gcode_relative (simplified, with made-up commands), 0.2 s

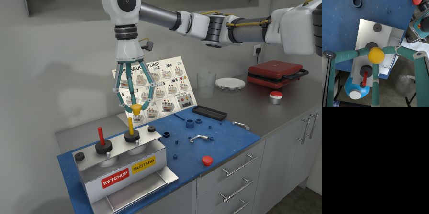R 466 -380 253, -1 0 -100, -29 96 1, 31, tips 0 -20 199, 20 12 199, -19 12 199. Base. Camera 381 203 525, 1 -90 -43, -100 2 -6

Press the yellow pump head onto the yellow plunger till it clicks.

G91 G1 X12.0 Y4.6 Z-6.5 A0.0 B0.0 C0.0 S16.9
